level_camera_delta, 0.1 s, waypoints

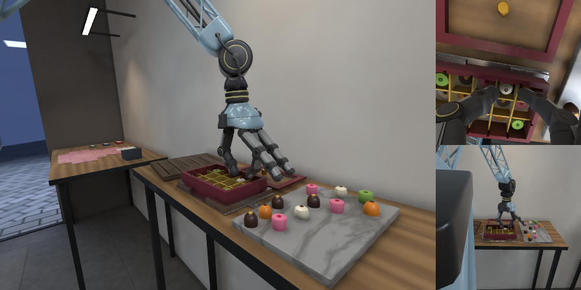R 53 173 551, 2 100 -3, 70 -3 -71, 28, tips 0 -27 176, 30 121 160, 0 25 179, -30 124 157. Camera 232, -1 18 98, 100 6 0

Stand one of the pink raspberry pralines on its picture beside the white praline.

R505486496501501500505t500497500i500503498m500502500r500500500
